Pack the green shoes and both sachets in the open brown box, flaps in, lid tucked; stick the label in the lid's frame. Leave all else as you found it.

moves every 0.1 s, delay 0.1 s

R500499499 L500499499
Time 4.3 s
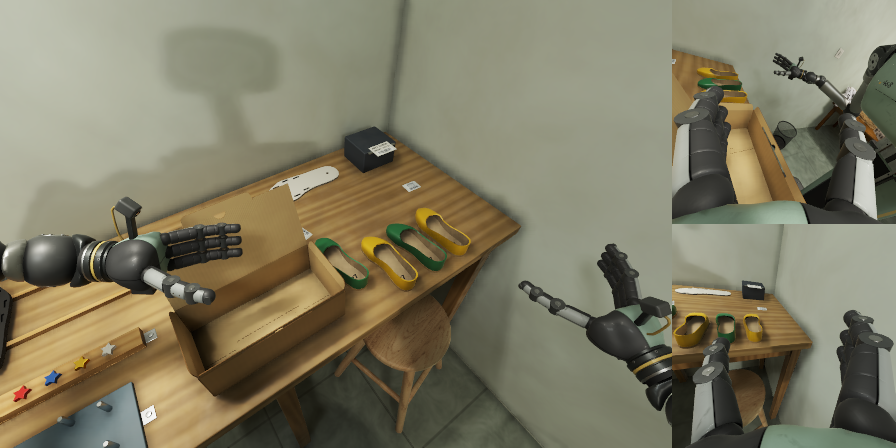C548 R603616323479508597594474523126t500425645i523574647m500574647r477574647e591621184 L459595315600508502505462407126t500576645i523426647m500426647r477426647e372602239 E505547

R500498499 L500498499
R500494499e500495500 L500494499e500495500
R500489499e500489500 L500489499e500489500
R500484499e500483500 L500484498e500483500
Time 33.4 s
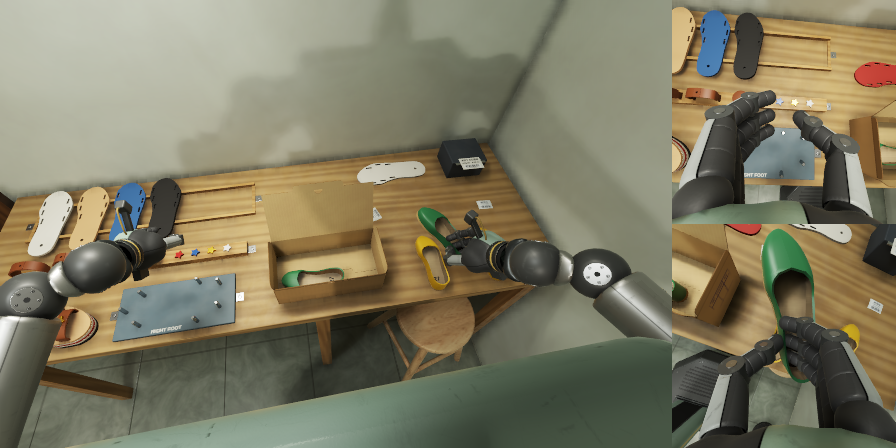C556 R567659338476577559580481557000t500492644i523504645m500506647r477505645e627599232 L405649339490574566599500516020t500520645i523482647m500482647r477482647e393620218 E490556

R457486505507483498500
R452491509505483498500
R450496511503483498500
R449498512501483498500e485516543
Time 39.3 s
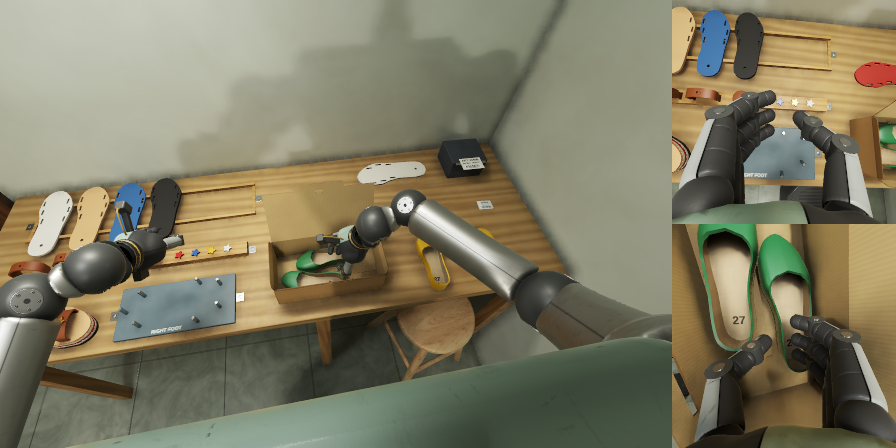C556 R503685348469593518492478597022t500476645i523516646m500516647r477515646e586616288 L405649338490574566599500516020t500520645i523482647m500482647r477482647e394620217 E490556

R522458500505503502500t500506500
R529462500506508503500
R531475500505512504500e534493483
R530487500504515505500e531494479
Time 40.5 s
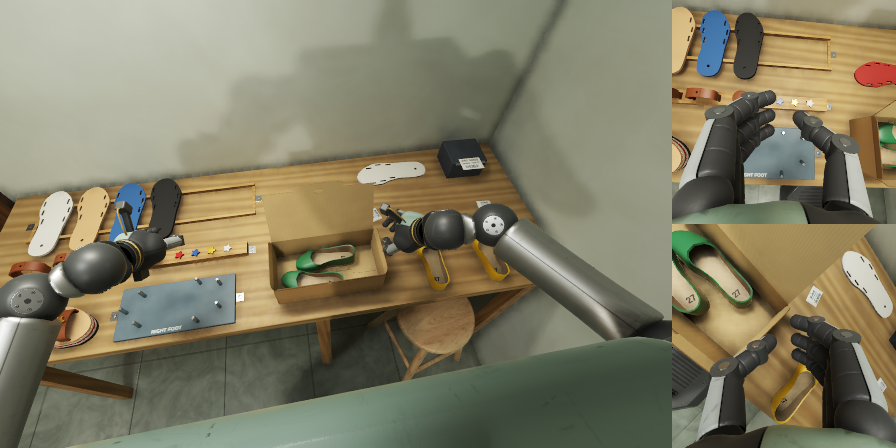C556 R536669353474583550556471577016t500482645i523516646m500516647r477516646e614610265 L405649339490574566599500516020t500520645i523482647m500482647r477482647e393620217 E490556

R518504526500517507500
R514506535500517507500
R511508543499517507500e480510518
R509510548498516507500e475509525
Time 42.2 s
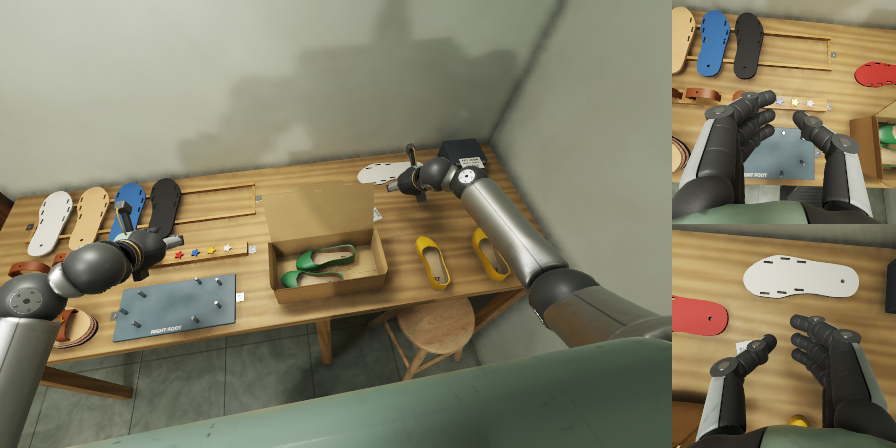C556 R548679401484581557595496532016t500482645i523516646m500516647r477516646e589615288 L405649338490574566599500516020t500520645i523482647m500482647r477482647e393619217 E490556

Rt500477505i500539505m500527505r500540505
Rt500453503i500566495m500542503r500566495
Rt500452499i500571482m500545498r500572482
Rt500461495i500552479m500536495r500551479
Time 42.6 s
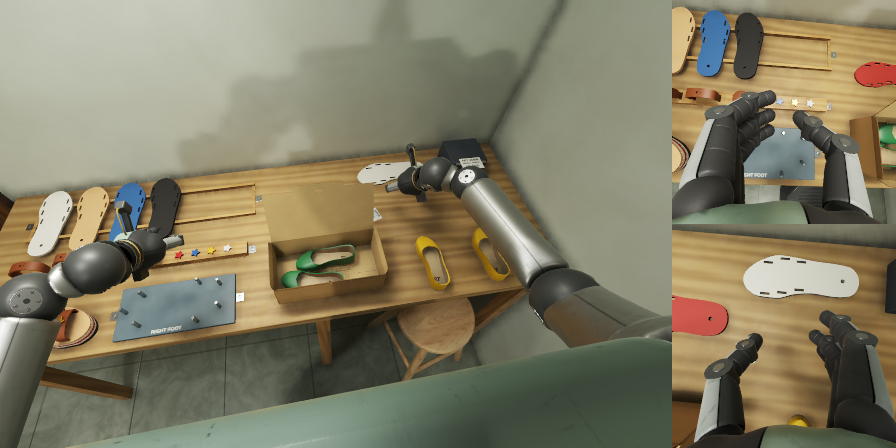C556 R548679401484581557595496532088t500448651i523574647m500553651r477574647e589615288 L405649338490574566599500516020t500520645i523482647m500482647r477482647e393620217 E490556

hold
Rt500488496i500512491r500511491
Rr500507494
Rt500496499r500504496
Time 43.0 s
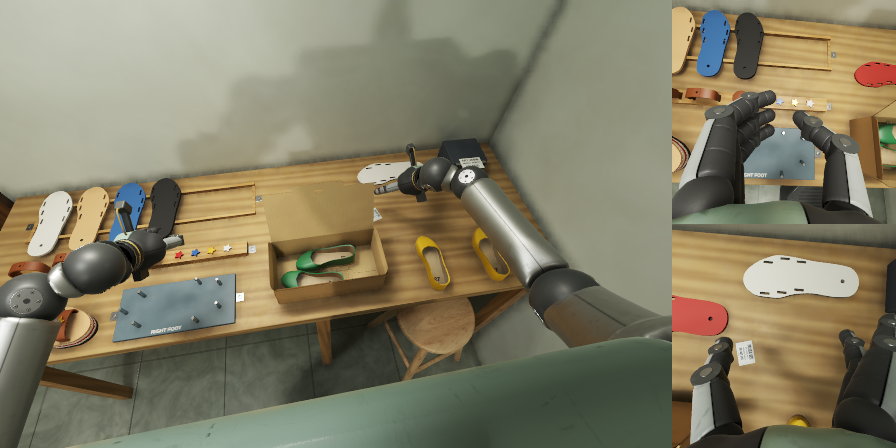C556 R548679401484581557595496532126t500426645i523602630m500573647r477600632e589615288 L405649338490574566599500516020t500520645i523482647m500482647r477482647e393619217 E490556

Rt500503500m500499500r500503498
R498501497499497500500t500509500m500495500
R494504495497494499500t500512500m500492500
R489507493495491497500t500510499m500490499
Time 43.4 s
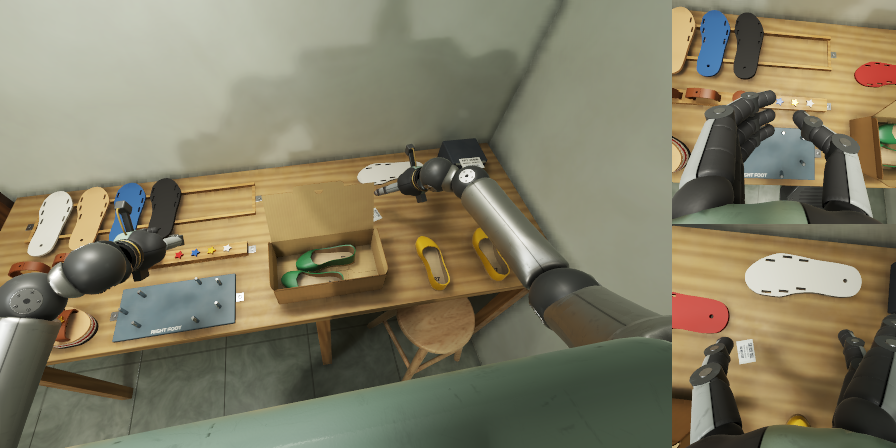C556 R546680401483582554593496536118t500433646i523602629m500569647r477602630e588614289 L405649338490574566599500516020t500520645i523482647m500482647r477482647e393620217 E490556

R486510491494488497500t500508499m500490499
R484512490492486496500t500507500m500489500
R483512490492486496500t500506500m500489500
R483512490492486496500t500506500m500489500
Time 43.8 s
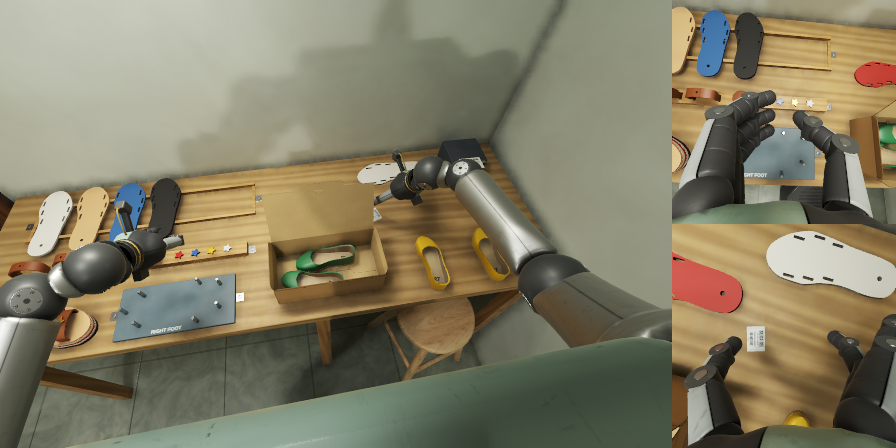C556 R540685397478588542584495554097t500441645i523602629m500556647r477602630e584611295 L405649338490574566599500516020t500520645i523482647m500482647r477482647e393620217 E490556

R483513489492486496500t500506500m500488500
R485510490493487497500t500507500m500488496
R486509490493488497500t500507500m500488491
R490507493494490497500t500508500m500489487
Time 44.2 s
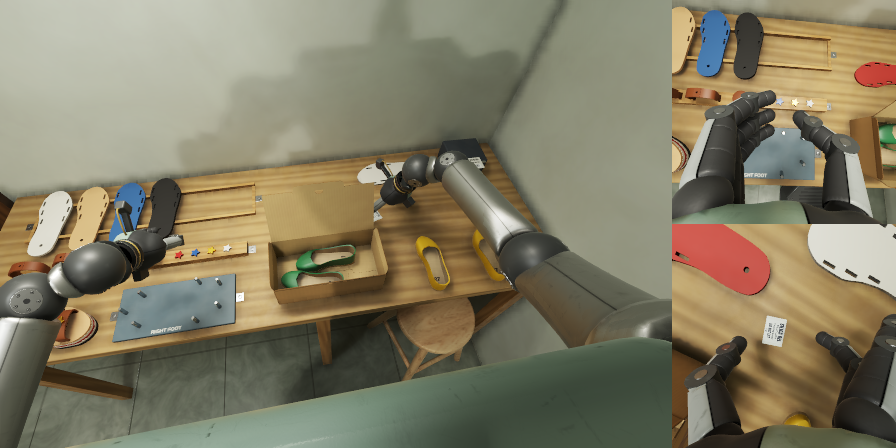C556 R533691392476593527571498570075t500448645i523602629m500540643r477602630e576607303 L405649338490574566599500516020t500520645i523482647m500482647r477482647e394619217 E490556

R493504495496493498500t500508497m500493490
R498501496t500509494m500496493
Rt500509491m500497496
R501499498t500509488
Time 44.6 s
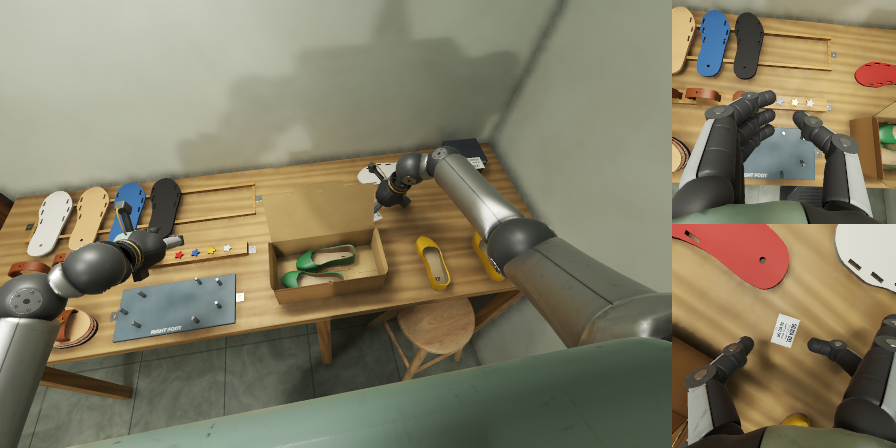C556 R531692391476595522567499575057t500458641i523602629m500532632r477602630e574605305 L405649338490574566599500516020t500520645i523482647m500482647r477482647e394619216 E490556

Rt500505493
Rt500503495
Rt500502496
R499499500t500502496
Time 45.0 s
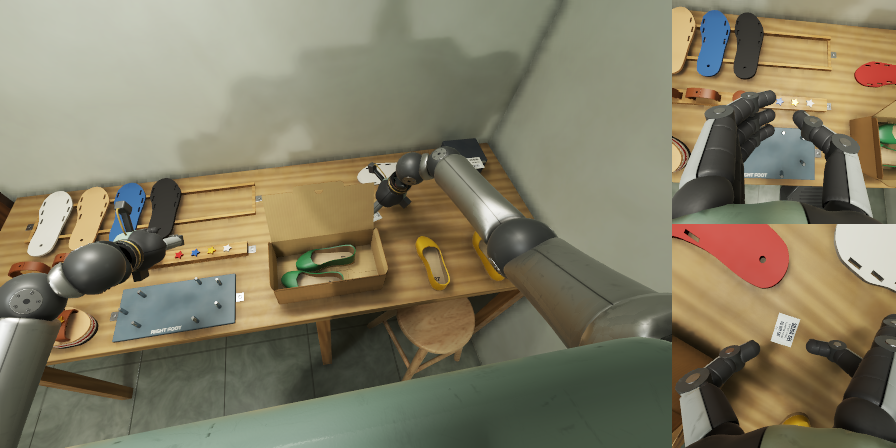C556 R531692391476595522567499574049t500465632i523602629m500531631r477602630e573605305 L405649338490574566599500516020t500520645i523482647m500482647r477482647e394619217 E490556

Rt500501501m500498499r500501499
Rt500502503i500498502m500494498r500499501
Rt500501500i500500499m500501500r500501499
Rt500501498r500502498
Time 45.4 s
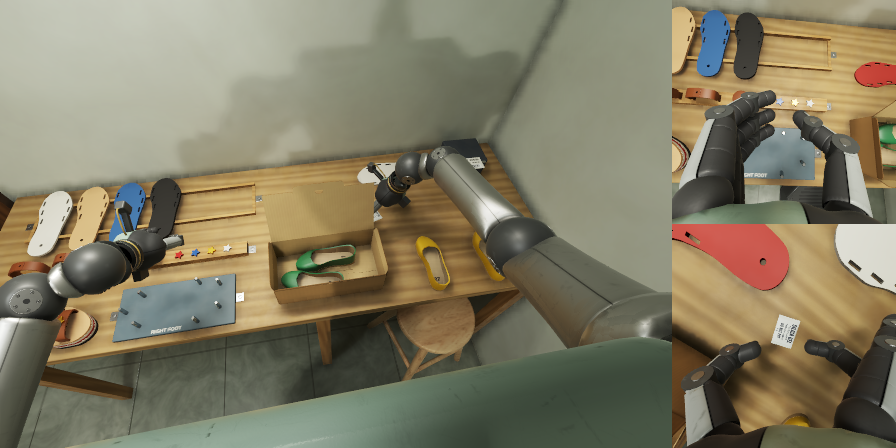C556 R530692391476595522567499574044t500466632i523602630m500528630r477601631e573605305 L405649338490574566599500516020t500520645i523482647m500482647r477482647e394619217 E490556

Rr500502498
R500503499i500504496
R499511501t500500499i500504496
R498516502i500504496
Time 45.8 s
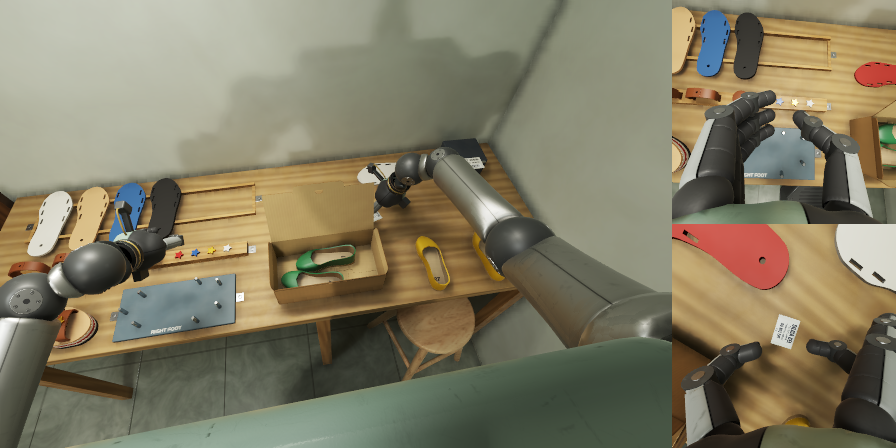C556 R530695392476595522567500574047t500467629i523599632m500532631r477601631e571605306 L405649338490574566599500516020t500520645i523482647m500482647r477482647e393619217 E490556

R498518502i500504496r500503497
R498517502i500504496
R499515500i500504496
R500510499
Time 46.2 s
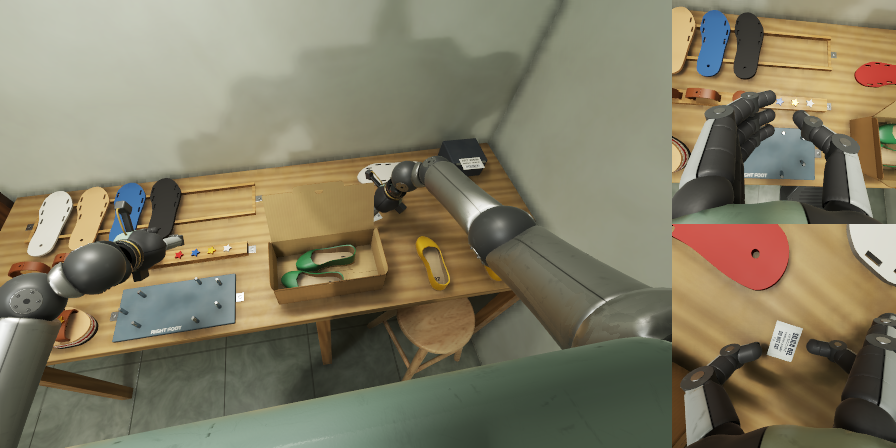C556 R529703393476595522567500574047t500467629i523599633m500532631r477601631e564602310 L405649338490574566599500516020t500520645i523482647m500482647r477482647e394619217 E490556

R501506498e488492507
R501502498r500502498e492493506
R501501497i500504496e494496503
Re496497502
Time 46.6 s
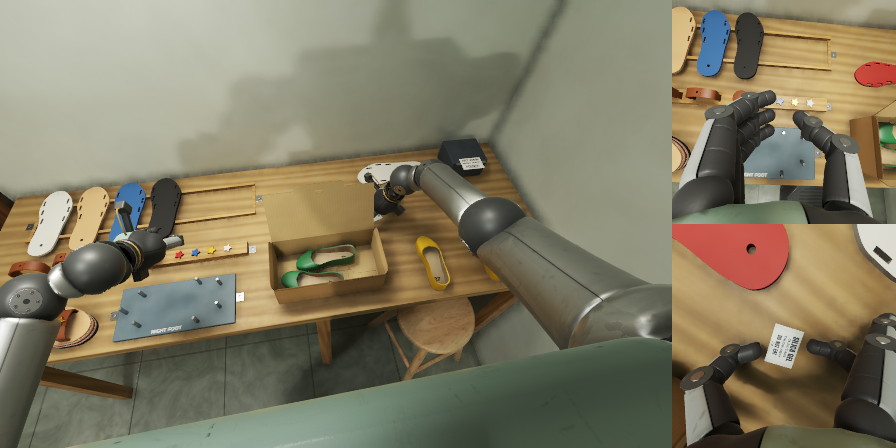C556 R529705394477595523567499574047t500467629i523599633m500532631r477602630e561600312 L405649338490574566599500516020t500520645i523482647m500482647r477482647e394620217 E490556

Rr500499500
hold
R501500496i500504496
R501501496r500499501
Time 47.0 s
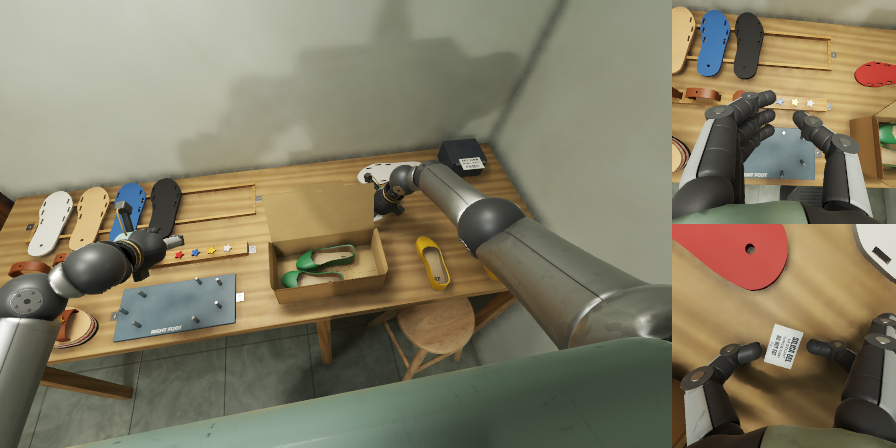C556 R529705394477595523567498574047t500467629i523598633m500532631r477602630e561600311 L405649338490574566599500516020t500520645i523482647m500482647r477482647e394620217 E490556

hold
Rr500499500
Ri500504496r500500499
Rr500500499
Rt500499501r500499499
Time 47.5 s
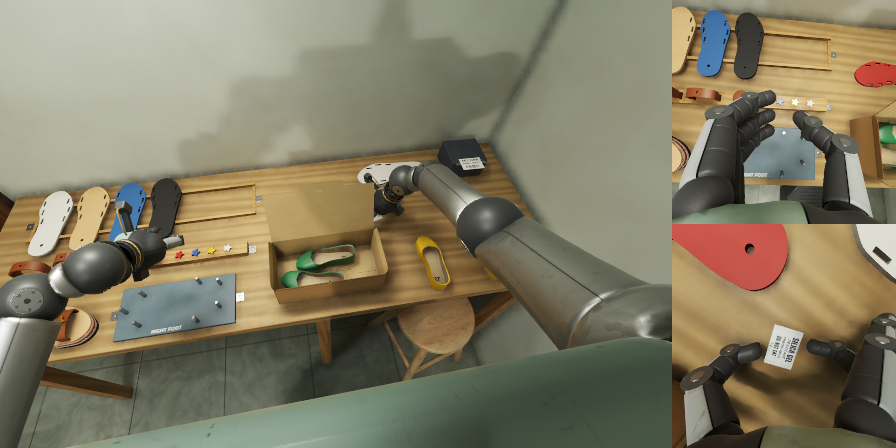C556 R529705394477595523567498574047t500467628i523598633m500532631r477602630e561600312 L405649338490574566599500516020t500520645i523482647m500482647r477482647e394620217 E490556

R502501496r500499499
R502501496498499502500i500504496r500499499
R501502495r500499499
Rr500500498
Rr500501497
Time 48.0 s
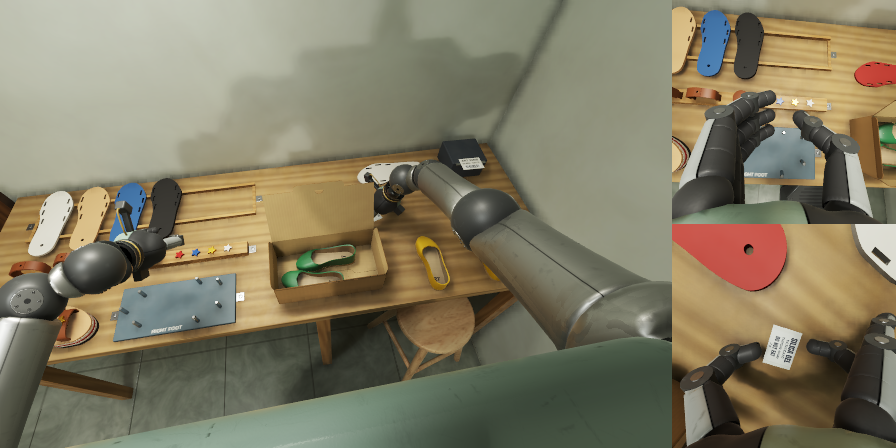C556 R529705395477595522567498575047t500467628i523598634m500532631r477602629e558597314 L405649339490574566599500516020t500520645i523482647m500482647r477482647e394620217 E490556

Ri500504496r500502496
Rr500502495
Rt500505501i500505495m500496500r500501499
Rt500507501m500495500
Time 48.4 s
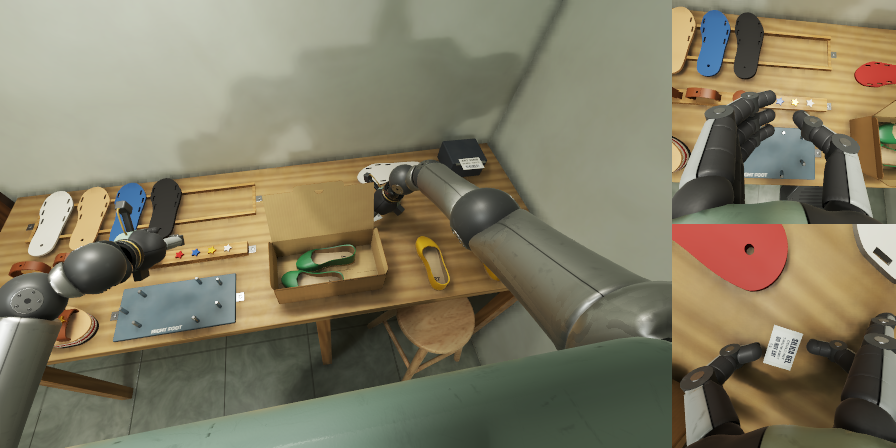C556 R529705394477595522566499575047t500467628i523597634m500532631r477603628e558597314 L405649339490574566599500516020t500520645i523482647m500482647r477482647e394620217 E490556

Rr500499501
Rm500495500
Rt500503500m500495500
Rm500495500
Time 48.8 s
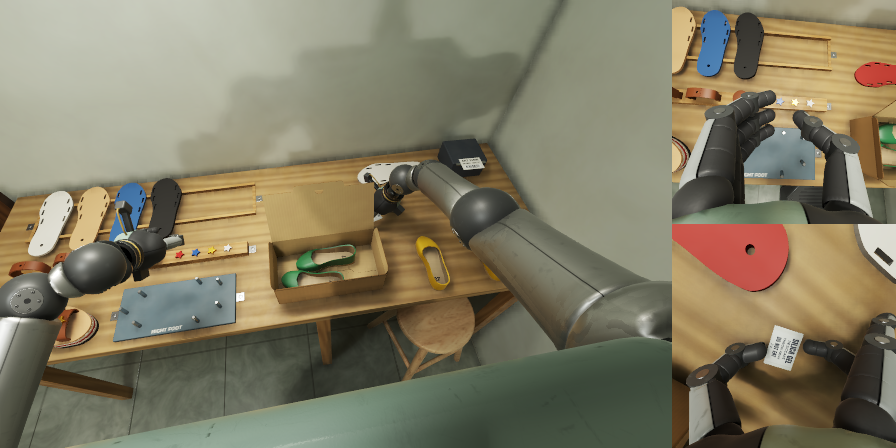C556 R529705394476595522566499575036t500473629i523598633m500527630r477604628e558597314 L405649339490574566599500516020t500520645i523482647m500482647r477482647e394620217 E490556

Rt500502500m500495500
Rt500503500m500495500
Rm500495500
Rt500499501m500499500
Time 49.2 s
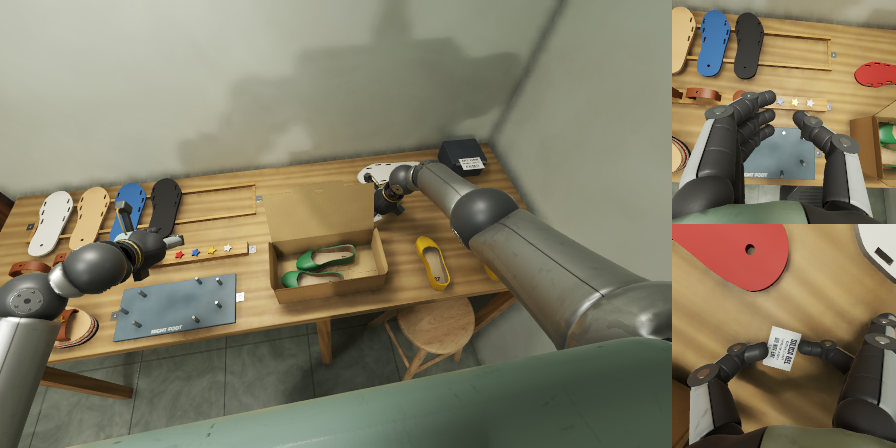C556 R529705394477595522566499575030t500475628i523598633m500522630r477604628e558597314 L405649339490574566599500516020t500520645i523482647m500482647r477482647e394620217 E490556

Rt500501499i500503497m500496498r500497503
Ri500499500m500495498r500493506
R503495496499500502500t500503499i500497502m500494498r500491508
R503485495i500497502m500495499r500492507
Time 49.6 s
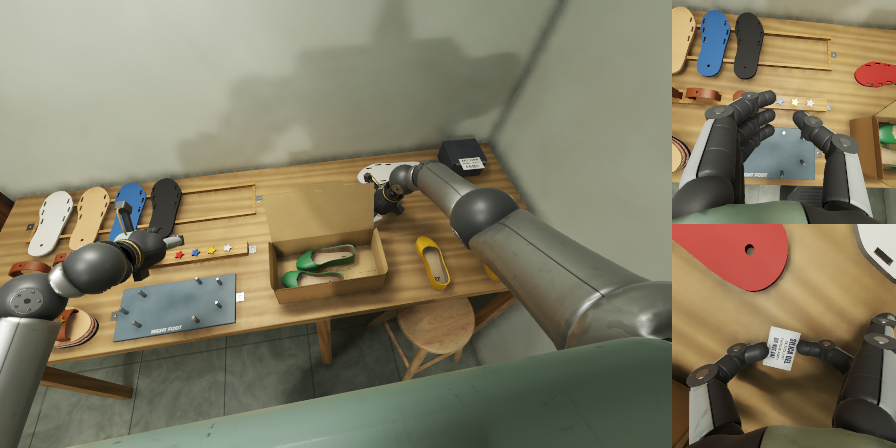C556 R529705394477595522567499575028t500474628i523595635m500520630r477604628e560598313 L405649338490574566599500516020t500520645i523482647m500482647r477482647e394620217 E490556

R502474494t500503500i500499501m500496499
R504466494t500503500i500501500m500497500r500493505
R508463500501503503500t500499501i500505496m500502502r500499501
R507476502t500502501i500512490m500499502r500508493
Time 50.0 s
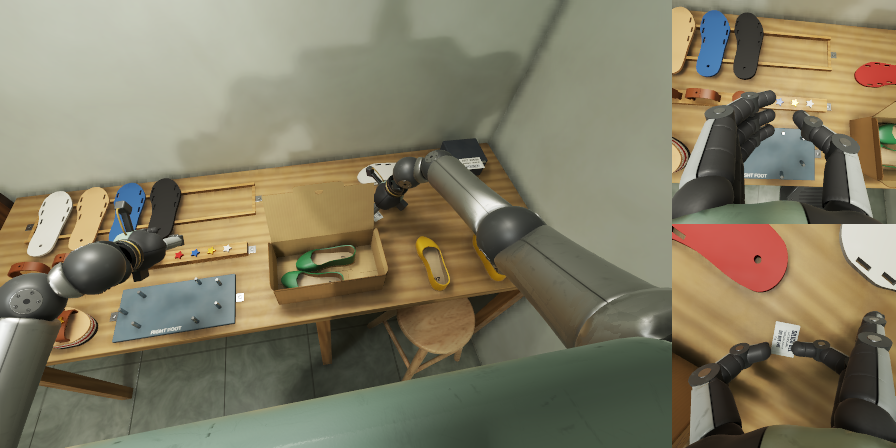C556 R530694393475594522567500574020t500478628i523591639m500515629r477592638e573603307 L405649338490574566599500516020t500520645i523482647m500482647r477482647e393619216 E490556

Rt500505501i500511491m500497502
R500499500
Rt500506500m500495500
Rt500505500m500495500
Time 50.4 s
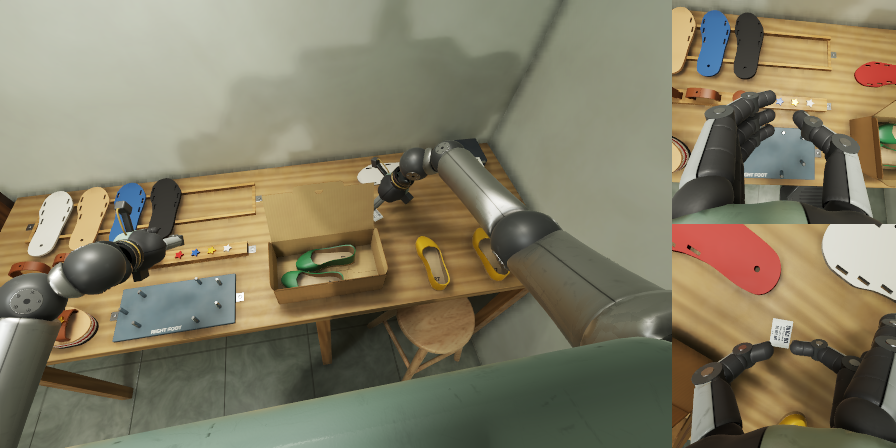C556 R532690394474594523569501573014t500481629i523602630m500513631r477598633e574603307 L405649338490574566599500516020t500520645i523482647m500482647r477482647e394619217 E490556

R501499498501501500500t500504500m500495500
R501499498t500504500m500495500
R501499498500500500500t500504500m500495500
Rt500505500
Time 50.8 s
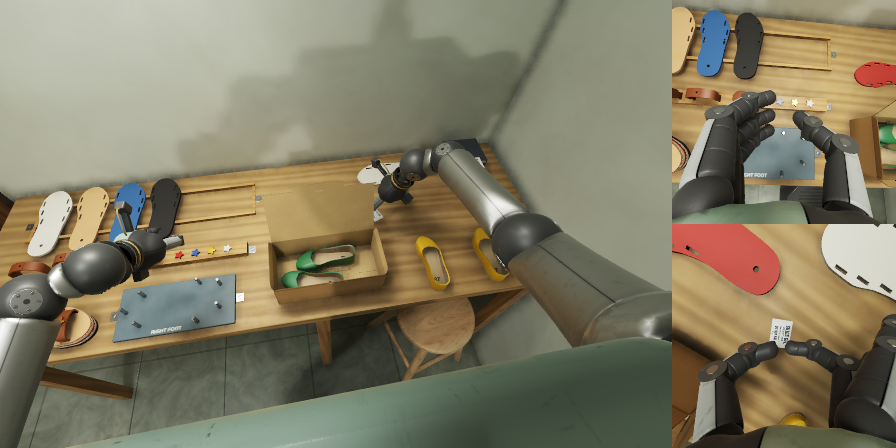C556 R532690394474594524569500572004t500486629i523602629m500507631r477599633e575603307 L405649338490574566599500516020t500520645i523482647m500482647r477482647e393619217 E490556

Rt500505500
R501499498t500505500
R503499497t500505499 B501500502
R506499496500501500500t500501499m500497499 B501499504
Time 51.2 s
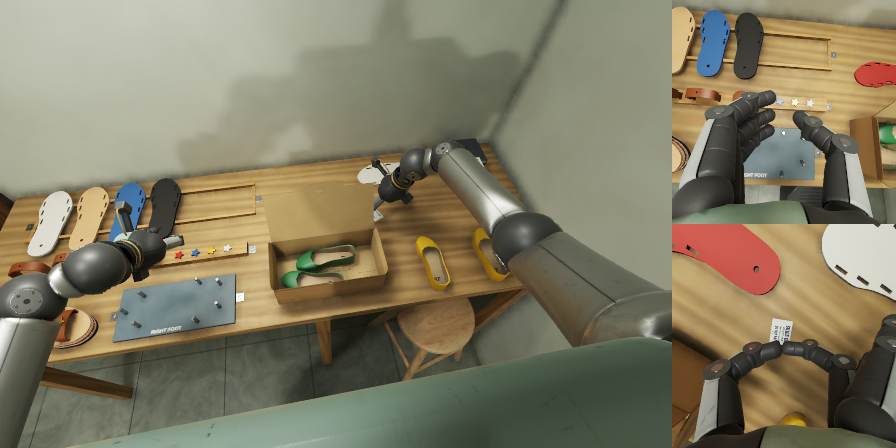C556 R532690393474594524569501573000t500490630i523602629m500505631r477599633e575604306 L405649338490574566599500516020t500520645i523482647m500482647r477482647e394619216 E490556

R508499495500502500500t500502498i500497503m500495497r500501499 B502498507
R510499493500502500500i500495504r500499500 B503498509
R513500491500502500500i500495505r500499501 B504498511
R515500491500503500500r500499500 B505497513
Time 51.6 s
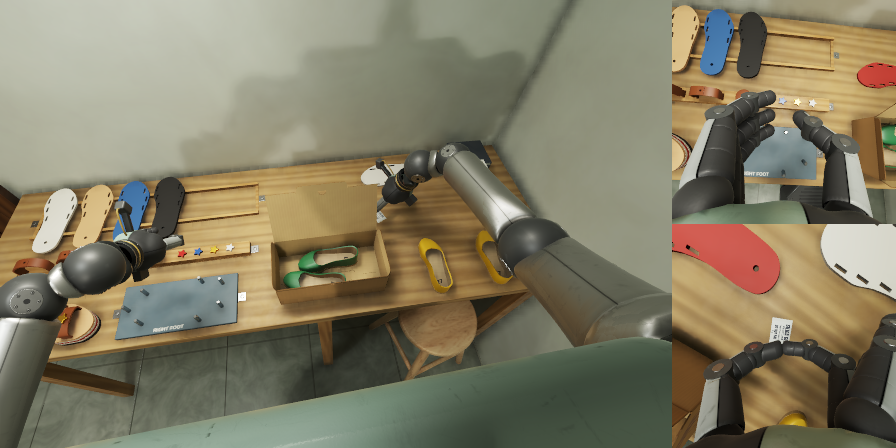C556 R536690391475594524571500571000t500491629i523599632m500504631r477596635e579606304 L405649338490574566599500516020t500520645i523482647m500482647r477482647e393619216 E490556

R516499489500503500500i500495503r500501499 B506496515
R519498488500503500500i500496503 B506496518
R521500486500504500500t500501499i500496503m500497498r500496503 B506496519
R522500485500504500500i500497502 B507496520
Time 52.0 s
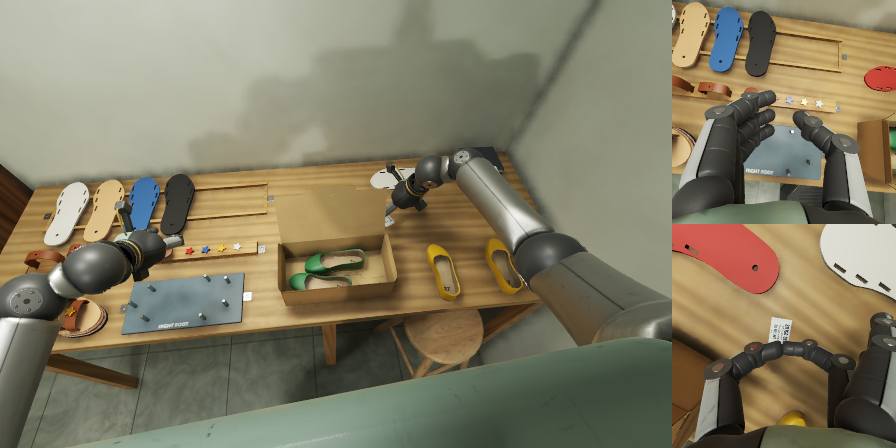C556 R543690387477594526574500567000t500491629i523594636m500504631r477596634e586608298 L405649338490574566599500516020t500520645i523482647m500482647r477482647e394619216 E490556

R522499483500504500500r500496503 B508495521
R523499483500505501500 B508495523
R524500483500505500500 B508495523
R524499482500504500500t500501499m500498498 B508495523
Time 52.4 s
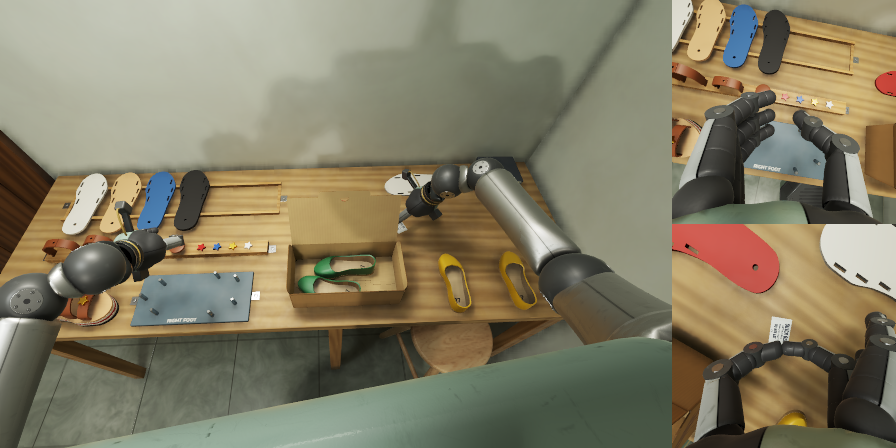C556 R553690380478594527579501562000t500490629i523591638m500504631r477592637e595611290 L405649338490574566599500516020t500520645i523482647m500482647r477482647e394619216 E490556

R523499480500504500500 B508495524
R523499481500505500500 B508495524
R521499481500505500500 B508495523
R520499481500505500500 B508495522
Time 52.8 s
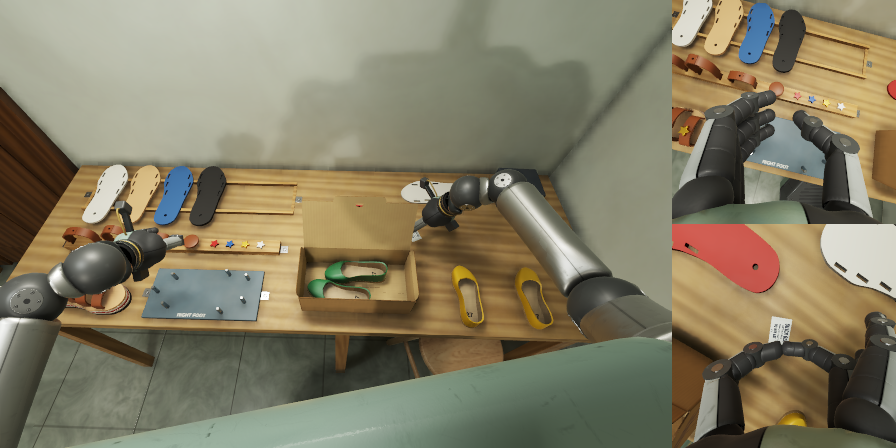C556 R563690373480594529583500556000t500490629i523591638m500505630r477592637e603612281 L405649338490574566599500516020t500520645i523482647m500482647r477482647e394619216 E490556

R520500481500504500500 B508496521
R518500482500504500500e516496484 B507496520
R517499484500504500500 B506496518
R515499484500503500500 B506496517
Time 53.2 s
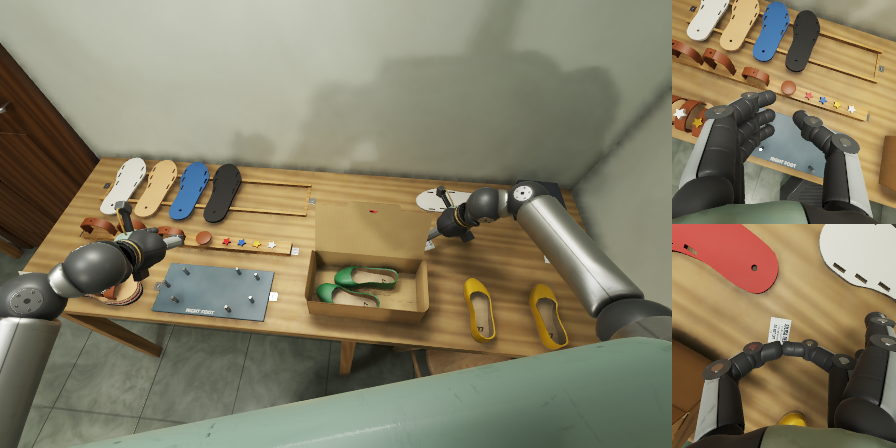C556 R572690365482594530586500550000t500490629i523591638m500505630r477592637e610610273 L405649338490574566599500516020t500520645i523482647m500482647r477482647e393619216 E490556

R513499486500502501500 B505497515
R510499488500502500500 B504497513
R508499490500502500500 B503497510
R506499492500502500500 B503498508
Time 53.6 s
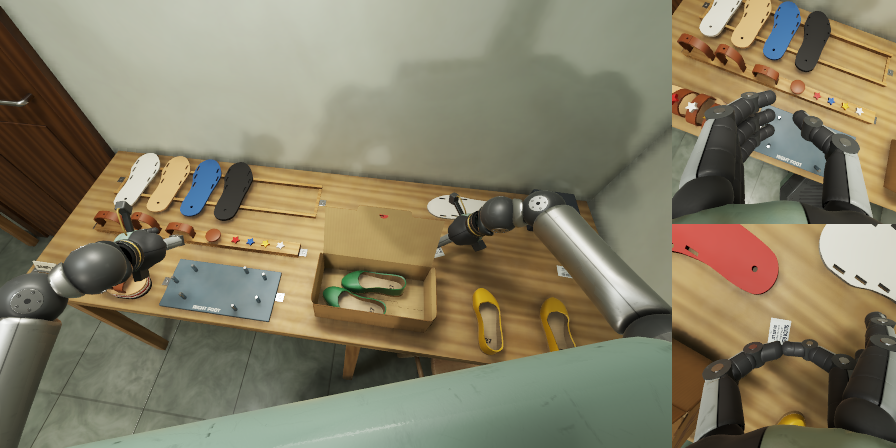C556 R577690359483594530588500547000t500490629i523591638m500505630r477592637e614609267 L405649338490574566599500516020t500520645i523482647m500482647r477482647e393620217 E490556

R505499494 B502499506
R503499496
hold
hold
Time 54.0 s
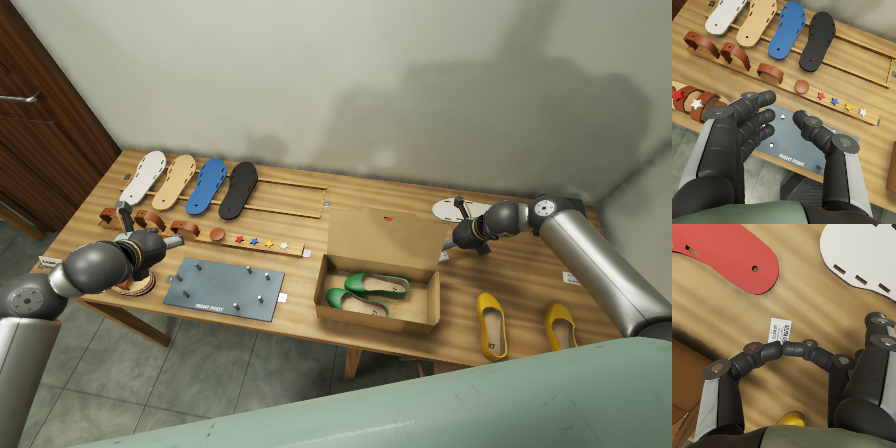C556 R579690358484594531589501546000t500490629i523591638m500505630r477592637e615609265 L405649338490574566599500516020t500520645i523482647m500482647r477482647e393620217 E490556

hold
hold
R499500499498499499500t500500499
R498501499496497498500t500496500i500502499m500503500r500501499
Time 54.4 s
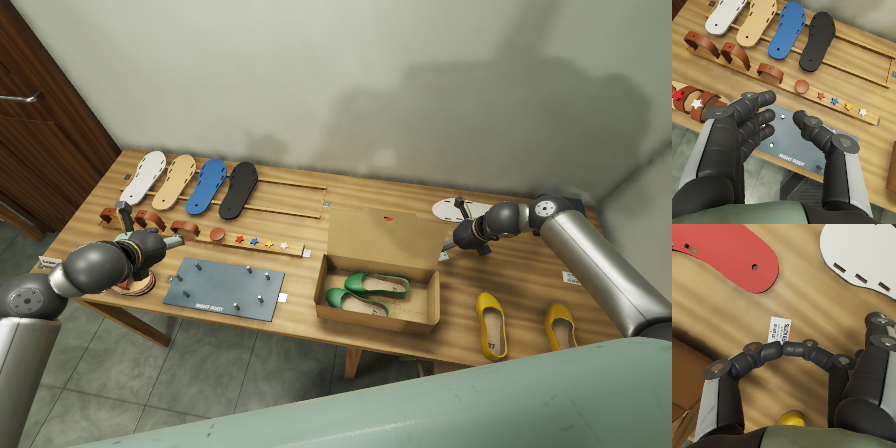C556 R579690358484594530589501546000t500490629i523591638m500505630r477592637e614609267 L405649339490574566599500516020t500520645i523482647m500482647r477482647e393620217 E490556

R497502499495495496500t500486502i500507495m500516501r500506495
R497503499493494495500t500480501i500510492m500521501r500510492
R496503499493493495500t500479500i500509493m500525500
R496502500493494496500i500506495m500517500r500506495
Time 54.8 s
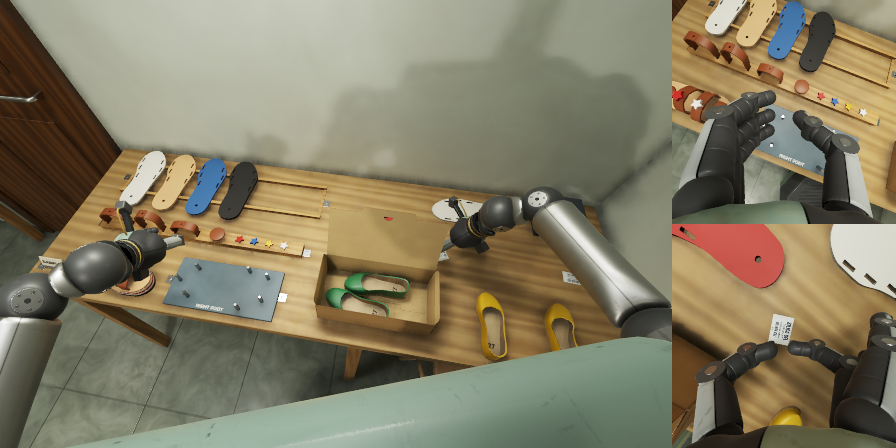C556 R578691358487597521585500553024t500477630i523598633m500519631r477599632e611609274 L405649338490574566599500516020t500520645i523482647m500482647r477482647e393620217 E490556

R497502499494495497500t500492499
R498501499496496497500
Rm500501500
Rt500500501
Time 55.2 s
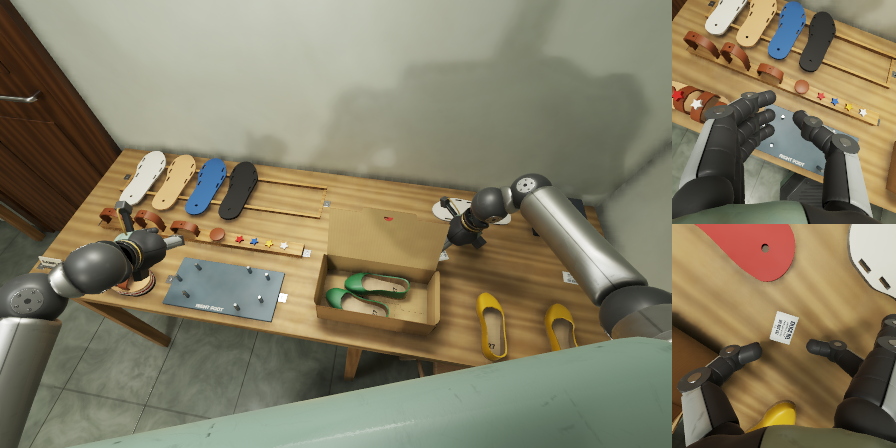C556 R577693357491599513581500559048t500467628i523602629m500532631r477602629e608608279 L405649338490574566599500516020t500520645i523482647m500482647r477482647e393620217 E490556

Rm500499500
hold
R500499499500501500500m500498500
R499503499500503500500t500501500m500498499
R499507499500505500500t500504499i500497503m500493498r500497503
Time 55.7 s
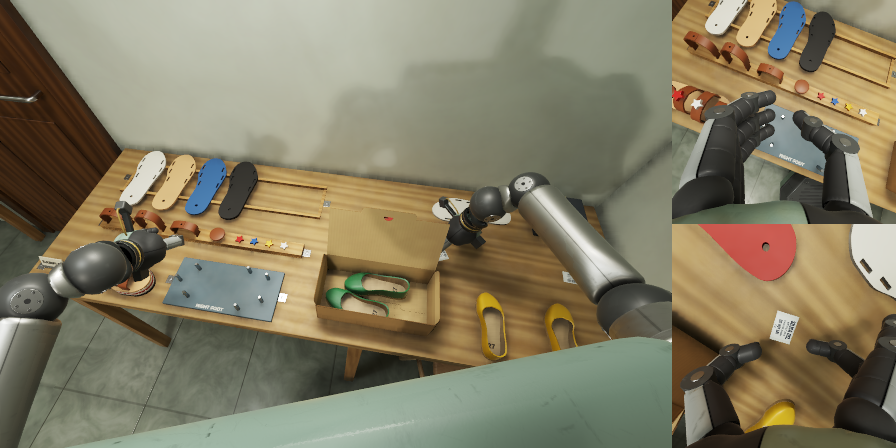C556 R577693357491599513581500558047t500467629i523602629m500531631r477603629e607609279 L405649338490574566599500516020t500520645i523482647m500482647r477482647e393620217 E490556

R499511500500508500500t500501500i500501500m500499500r500501500
R500514501500510500500t500502500i500499501m500496499r500499501
R499516500500508500500t500499500i500501499m500503501r500501499
R499516500500506500500
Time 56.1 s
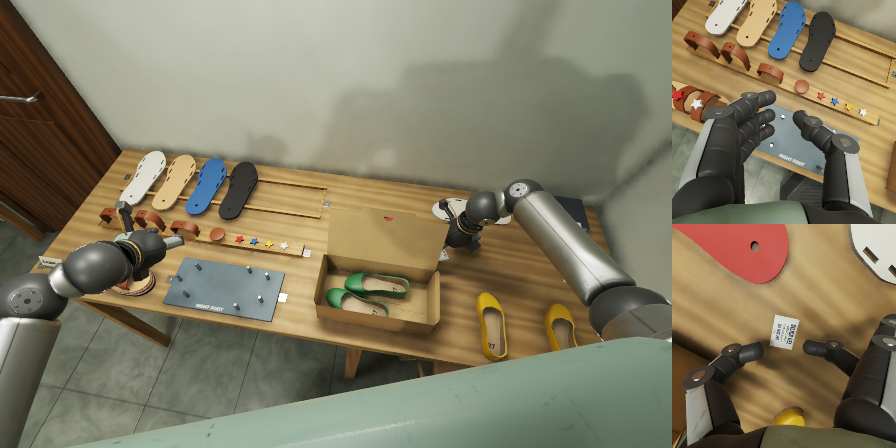C556 R576698358492599513588500548041t500469629i523601631m500527630r477601630e605611279 L405649338490574566599500516020t500520645i523482647m500482647r477482647e393620217 E490556

R500513500
R500511500501501500500
R500508499
R500505498t500501500
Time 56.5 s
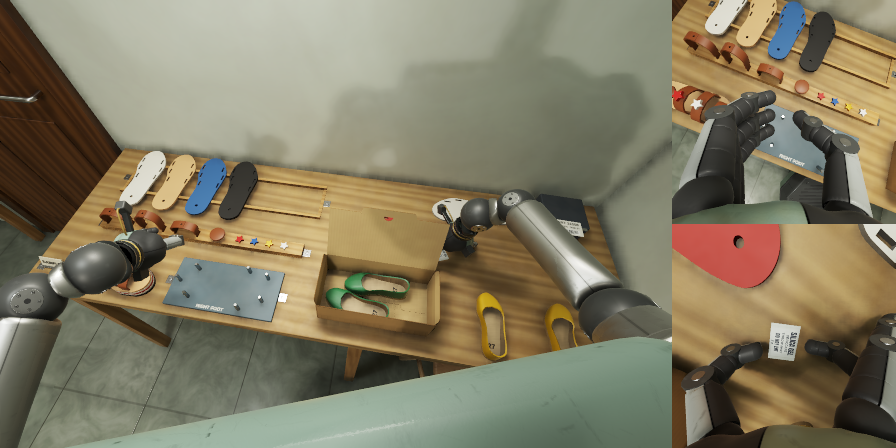C556 R576704358493599514590500544045t500468629i523601631m500530631r477601631e603612279 L405649338490574566599500516020t500520645i523482647m500482647r477482647e393620217 E490556

R500502499
hold
Rr500502498
hold
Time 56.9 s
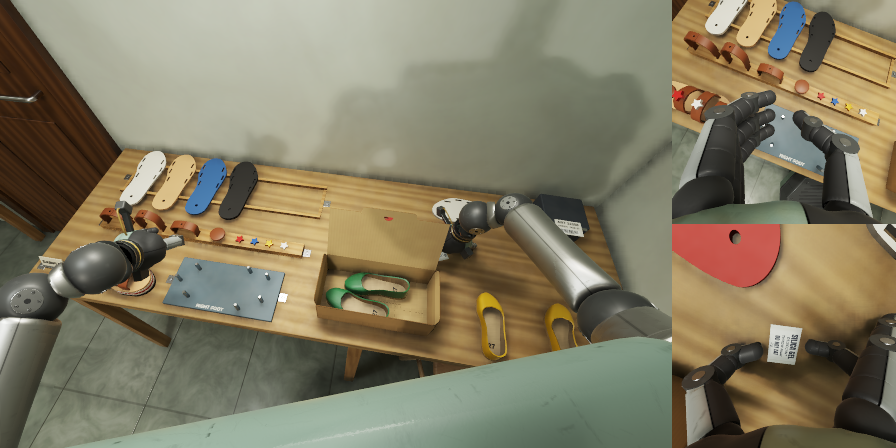C556 R576705358493599514590500544044t500469629i523601631m500530630r477602630e603613279 L405649338490574566599500516020t500520645i523482647m500482647r477482647e393620217 E490556

Rt500503500m500498500r500501499
Rt500506500m500495500
hold
Rm500495500
Rt500503500m500495500
Rm500495500
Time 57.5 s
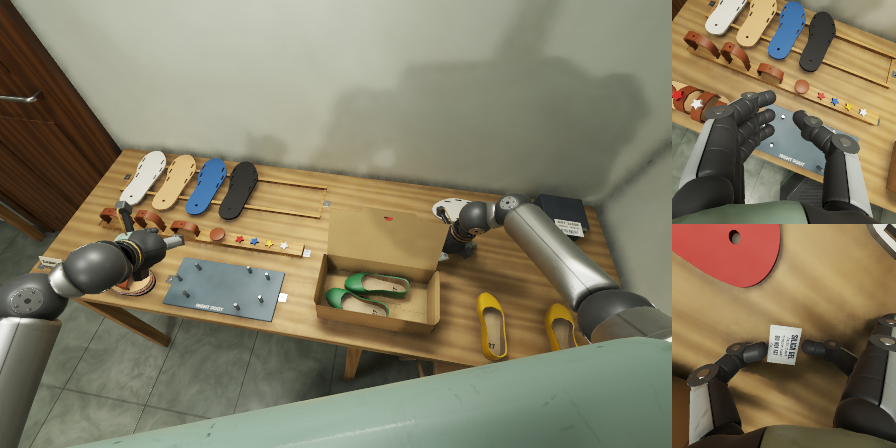C556 R576705358493599514590500544034t500474629i523601631m500525630r477602630e603613279 L405649338490574566599500516020t500520645i523482647m500482647r477482647e393620217 E490556

Rt500502500m500495500
Rt500503500m500495500
Rt500503500m500495500
Rt500499500m500495500
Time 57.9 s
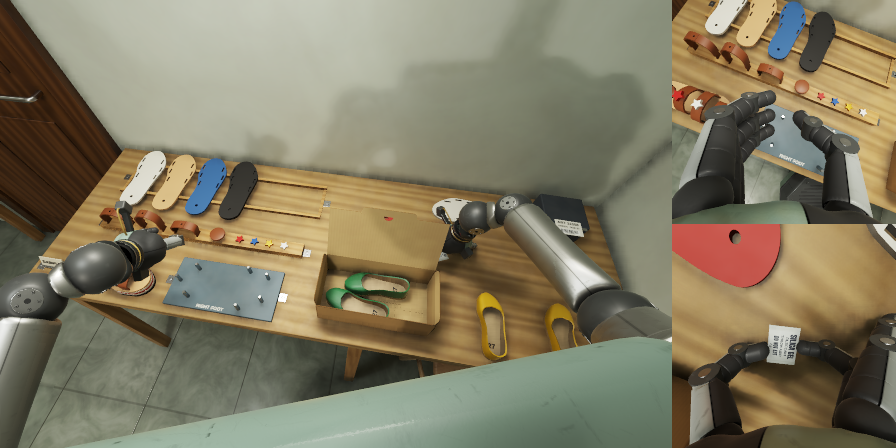C556 R576705358493599514590500544027t500476629i523601631m500520630r477602630e603613279 L405649338490574566599500516020t500520645i523482647m500482647r477482647e393620217 E490556

Rt500500499m500498499
Rt500502499i500499501m500495498r500497502
R500498499i500495504m500496498r500494505
R500490499t500504499i500494505m500495498r500492506
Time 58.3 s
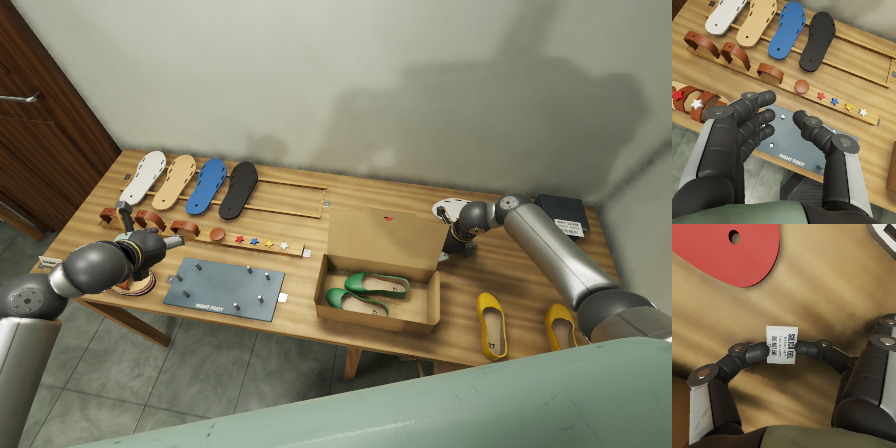C556 R576705358493599514590500544026t500475629i523600631m500519630r477601630e603612279 L405649338490574566599500516020t500520645i523482647m500482647r477482647e393620217 E490556

R500480498t500504499i500494505m500495498r500493506
R501471498t500504499i500494504r500496503
R503465499501501501500i500496503
R510463501504505502500m500494498
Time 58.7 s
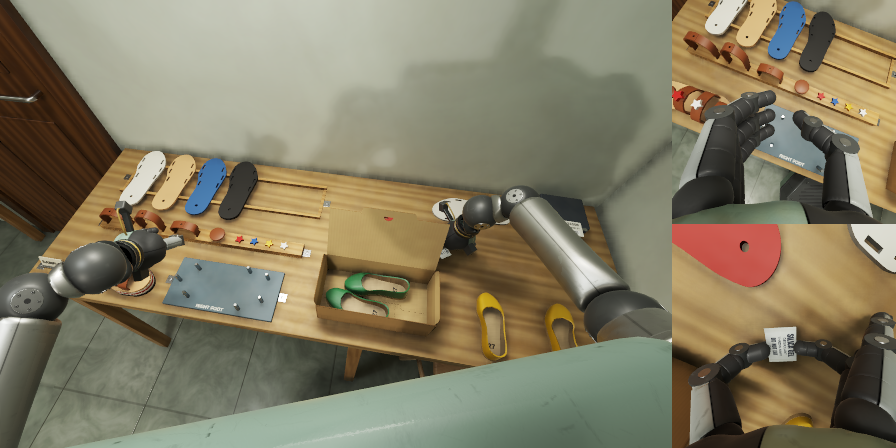C556 R577696358493599515590500544024t500476629i523592638m500518630r477591639e606611277 L405649338490574566599500516020t500520645i523482647m500482647r477482647e393620217 E490556

R517464504508508503500t500504498i500496502r500501499
R522469505511510504500i500498501
R523475502513511505500e525491470
R518477490514511505500t500504499i500498501m500495498r500504497e523495457
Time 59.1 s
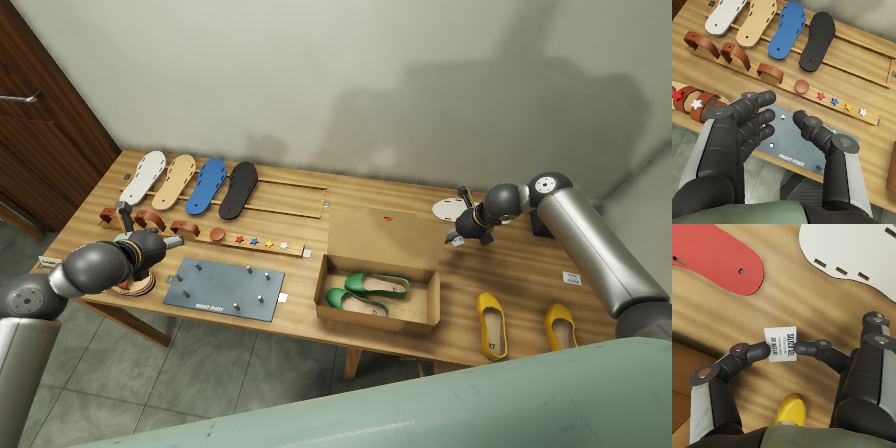C556 R584682360491596528595499532024t500476629i523589639m500518631r477588641e616607267 L405649338490574566599500516020t500520645i523482647m500482647r477482647e393620217 E490556

R509478475513511504500e514504444
R499481461512510503500t500505498i500497502m500494497e501512434
R493483452510508502500i500496502r500504497e492512427
R491485448509507501500r500503498e490504427
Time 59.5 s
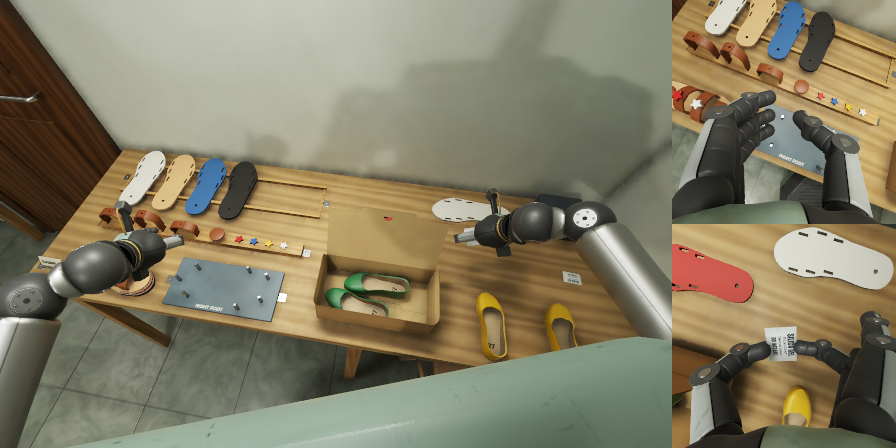C556 R587673349492588547599500517024t500477629i523587641m500518631r477588640e618610240 L405649338490574566599500516020t500520645i523482647m500482647r477482647e393619217 E490556

R489487447508507501500e489497427
R483490450507506500500i500498501e485495432
R475492454506505500500e478495439
R465494463
